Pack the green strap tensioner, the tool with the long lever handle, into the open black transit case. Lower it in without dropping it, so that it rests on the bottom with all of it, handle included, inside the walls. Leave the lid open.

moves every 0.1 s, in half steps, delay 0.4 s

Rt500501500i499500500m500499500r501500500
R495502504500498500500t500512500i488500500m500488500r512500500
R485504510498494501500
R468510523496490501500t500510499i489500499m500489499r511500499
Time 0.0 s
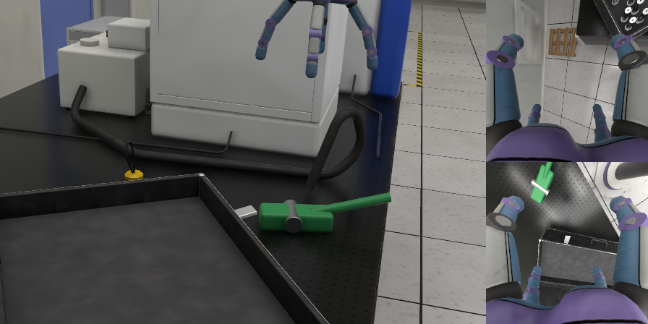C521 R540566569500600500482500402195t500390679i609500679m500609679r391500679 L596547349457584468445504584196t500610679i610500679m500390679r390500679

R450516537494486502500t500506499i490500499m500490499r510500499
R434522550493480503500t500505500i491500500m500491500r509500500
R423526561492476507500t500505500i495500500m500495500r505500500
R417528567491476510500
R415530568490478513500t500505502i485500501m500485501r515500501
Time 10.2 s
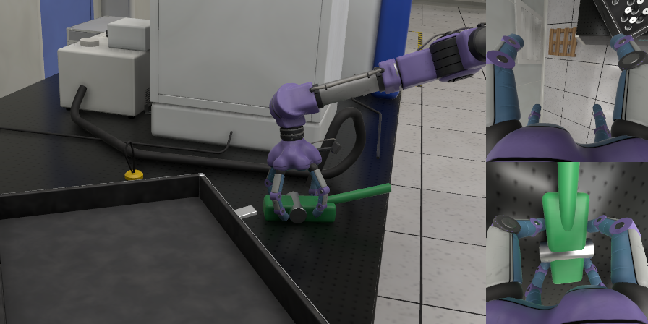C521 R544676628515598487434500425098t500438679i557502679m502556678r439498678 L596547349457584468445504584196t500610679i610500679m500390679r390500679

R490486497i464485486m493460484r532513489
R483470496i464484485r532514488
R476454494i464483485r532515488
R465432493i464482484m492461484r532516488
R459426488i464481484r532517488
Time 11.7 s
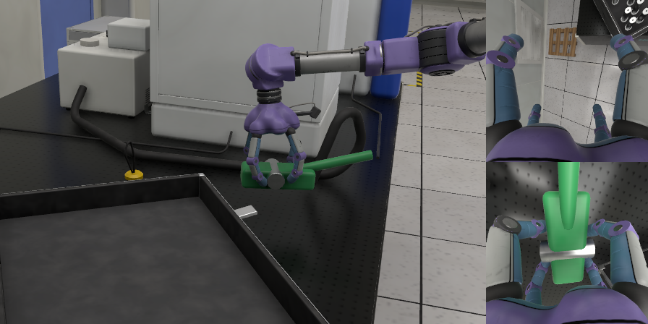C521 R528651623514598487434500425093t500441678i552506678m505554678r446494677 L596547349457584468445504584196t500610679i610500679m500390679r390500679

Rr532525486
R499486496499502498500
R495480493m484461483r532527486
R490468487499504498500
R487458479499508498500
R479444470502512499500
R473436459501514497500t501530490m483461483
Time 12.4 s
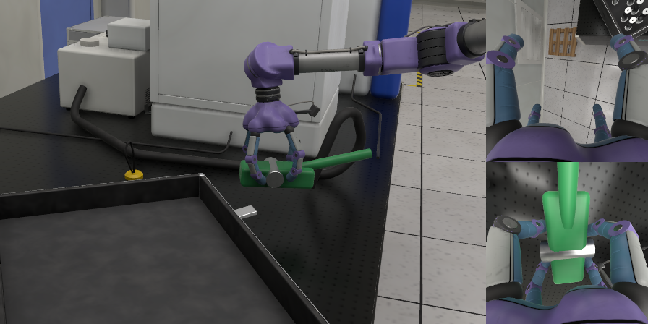C521 R527650622514598487433500426093t500441678i553505678m505553678r446495677 L596547349457584468445504584196t500610679i610500679m500390679r390500679

R467426449499520498500
R461424440499524498500t501530490m482461483
R457422435499528498500
R452426429499530498500
R451434425499532498500t501530490m480461483
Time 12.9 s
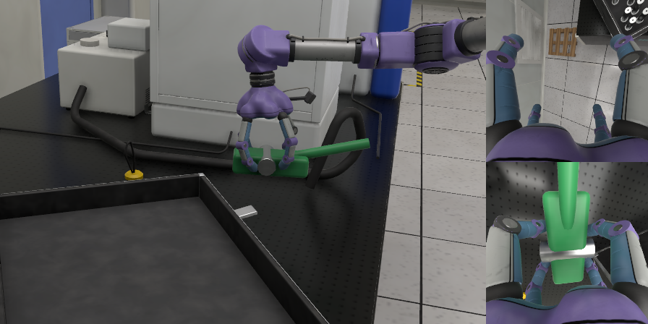C521 R522638614513598486426500433093t500441678i553505678m505553678r446495677 L596547349457584468445504583196t500610679i610500679m500390679r390500679

R449440421499534496500
R446448418499536496500
R443456417499538498500
R444466414501538497500
R444472413501536497500t501530490m479461483
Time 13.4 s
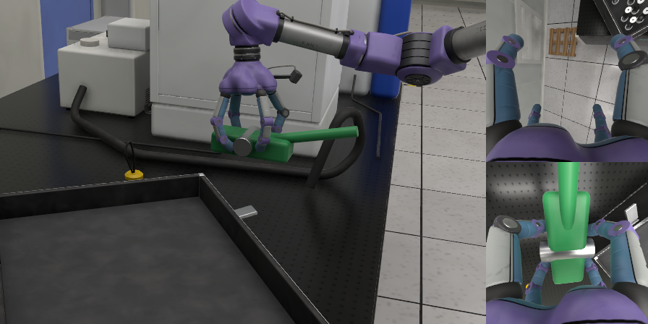C521 R509621596509598482410500457093t500441678i552505678m505554678r446495677 L596547349457584468445504583196t500610679i610500679m500390679r390500679

R442480409499536498500
R442486409500536500500
R442492409500536500500t501530490m478461482
R440496410500534500500
R441504412500532500500
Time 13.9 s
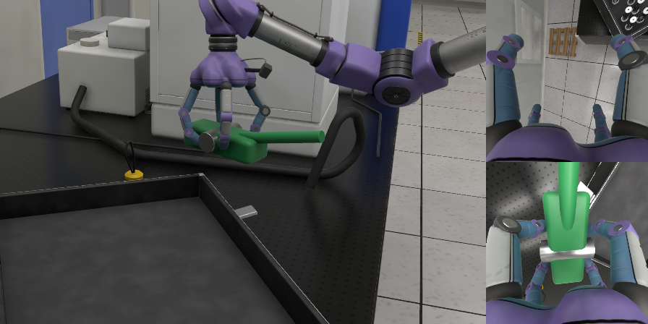C521 R494612573504598481401502490093t500441678i552506678m504554678r446495677 L596547349457584468445504583196t500610679i610500679m500390679r390500679

R443512411500530500500t501530490m477461482
R444526414498528501500
R449538421498524501500
R461554440501520502500
R473564459499514503500t501530490m476461482
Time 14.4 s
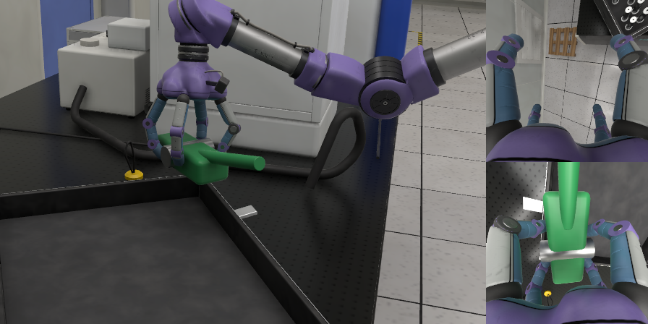C521 R478614549499598481403503522093t500441678i552506678m504554678r446494677 L596547349457584468445504583196t500610679i610500679m500390679r390500679

R486564482499508503500t501530490
R493552494t501530490r533528485
R498538501t501530490m475461482
R499526503t501530490
R499518503t501530490
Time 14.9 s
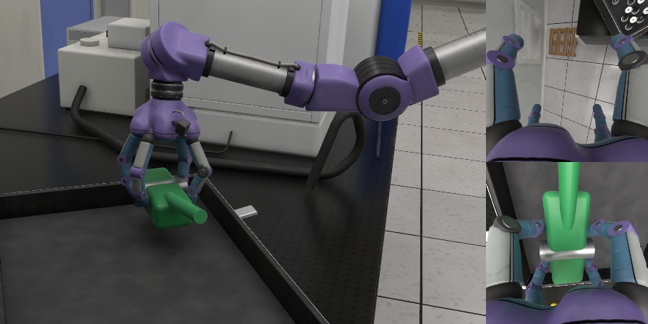C521 R468629532497598482408505540093t500441678i552506677m504554678r446494677 L596547349457584468445504583196t500610679i610500679m500390679r390500679

R499514503t501530490
R500508500t501530490
R501506502t501530490
Rt501530490
Rt501530490
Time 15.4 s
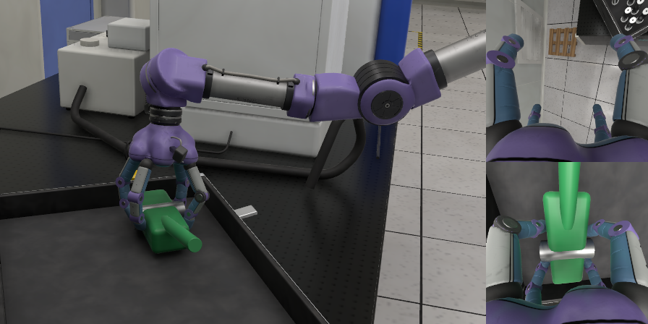C521 R467639531496598482409503540093t500441678i552506677m503554678r446494677 L596547349457584468445504584196t500610679i610500679m500390679r390500679

Rt501530490
Rt502530490
R500504500t501523493i470480488m483467487r528520490
R500502500t501508498i490496497m496489497r509504498
Rt500499500i501500500m500501500r499500500
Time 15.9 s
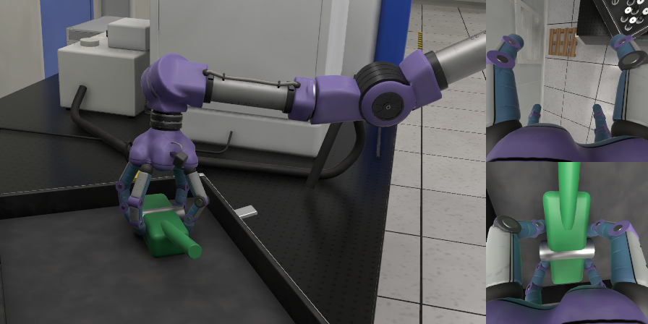C521 R467641531495598482408502540093t500441678i552506677m503554678r446494677 L596547349457584468445504584196t500610679i610500679m500390679r390500679

R502502499t500497500i503500500m499503500r497501500
Rt500496500i504499500m499505500r495502500
Rt500483500i522495501m497521501r480505501
Rt500469500i538495500m496536500r464505500
Rt500463500i541495500m497539500r461505500
Rt500470500i531497500m499530500r453504497
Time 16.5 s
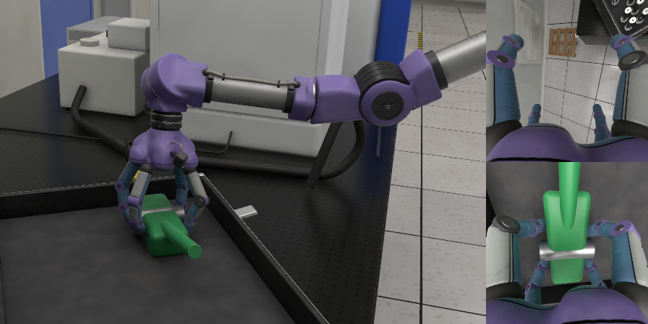C521 R467641532495598482408503540098t500438678i554507677m504556678r444492677 L596547349457584468445504584196t500610679i610500679m500390679r390500679

Rt500484500i521498500m500521500r459504494
Rt500494500r467503492
Rt500498500
Rr496500498
Rr504500502
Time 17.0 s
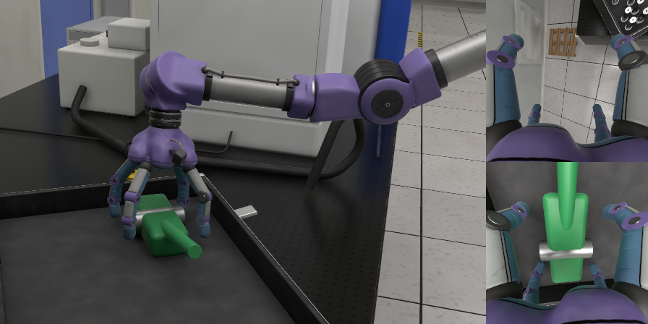C521 R466640531495598482409503540183t500396679i599501679m500599679r405499680 L596547349457584468445504583196t500610679i610500679m500390679r390500679

Rt500501500r507499503
Rr510499505
Rr513499505
R499502498r515499506
R501500497r516499506
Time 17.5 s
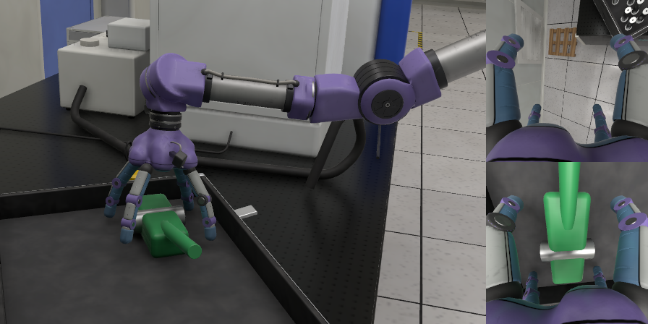C521 R467641532496598482409503540195t500389679i610500679m500610679r373502672 L596547349457584468445504584196t500610679i610500679m500390679r390500679

R501494497r515499506
R499486498r513499505
R499468498r509499503
R500448500r499500500
R501428502496502506500r495500498
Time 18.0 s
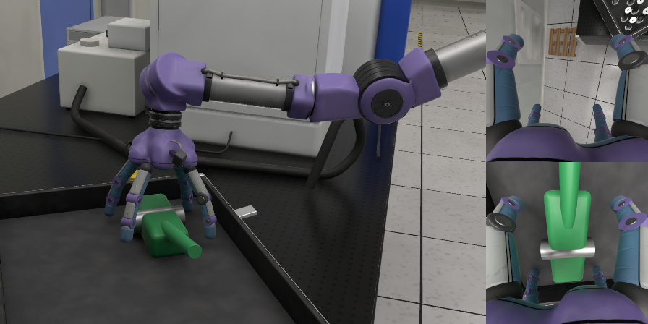C521 R467641532496598483409503540195t500391679i610500679m500610679r382501675 L596547349457584468445504584196t500610679i610500679m500390679r390500679

R499416503492502512500
R502414506488502520500
R501416504482502526500
R504426505480502530500
R506432504478502532500
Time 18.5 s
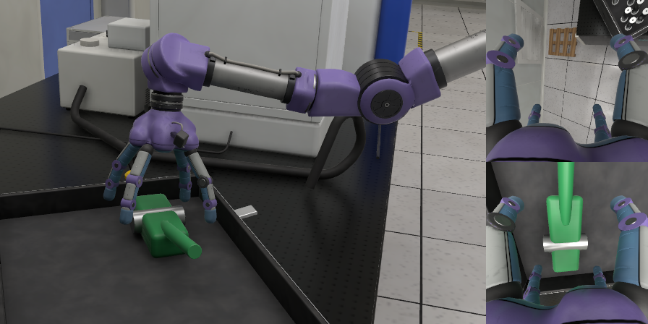C521 R467629531493598481409502541195t500391679i610500679m500610679r394500680 L596547349457584468445504584196t500610679i610500679m500390679r390500679

R509438507478502532500
R513440510478502532500
R516440513478502532500
R520440518478502532500
R526442522478500532500
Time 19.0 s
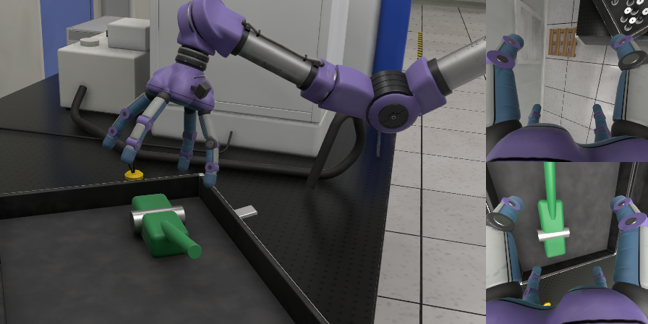C521 R467608532469590468411485544195t500391679i610500679m500610679r391500679 L596547349457584468445504584196t500610679i610500679m500390679r390500679

R529446523481500529500
R526456522485500521500
R523466519489500515500
R517476515492500512500
R511486511
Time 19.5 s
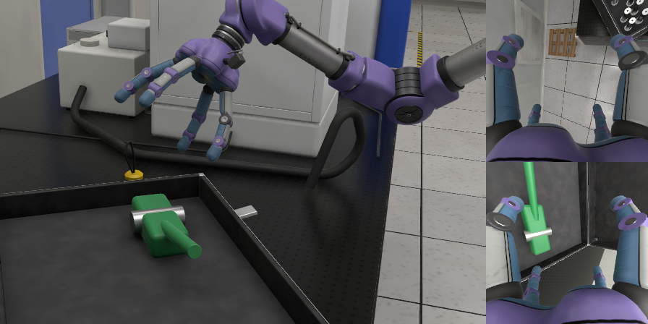C521 R471591535445570454419469550195t500391679i610500679m500610679r391500679 L596547349457584468445504584196t500610679i610500679m500390679r390500679

R504494505
hold
hold
hold
hold
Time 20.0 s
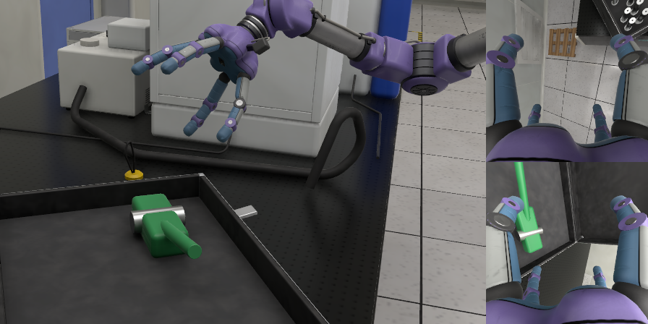C521 R476582540436558449424463554195t500391679i610500679m500610679r391500679 L596546349457584468445504584196t500610679i610500679m500390679r390500679

hold
hold
hold
hold
hold
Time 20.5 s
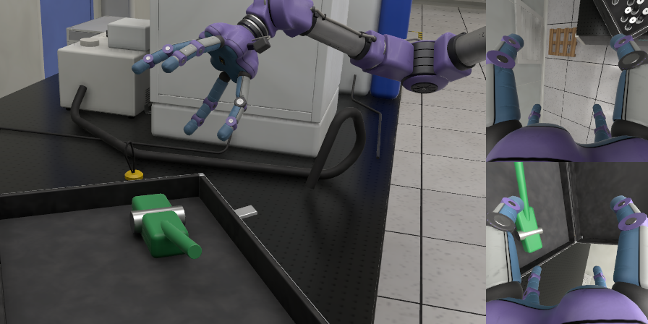C521 R476582540436558449424463553195t500391679i610500679m500610679r391500679 L596547349457584468445504584196t500610679i610500679m500390679r390500679

hold
hold
hold
hold
hold
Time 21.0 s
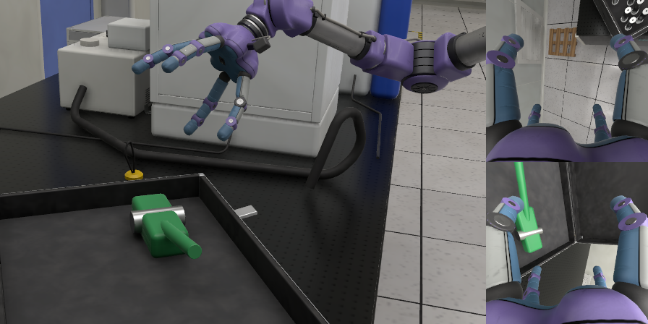C521 R476582540436558449424463553195t500391679i610500679m500610679r391500679 L596547349457584468445504584196t500610679i610500679m500390679r390500679

done
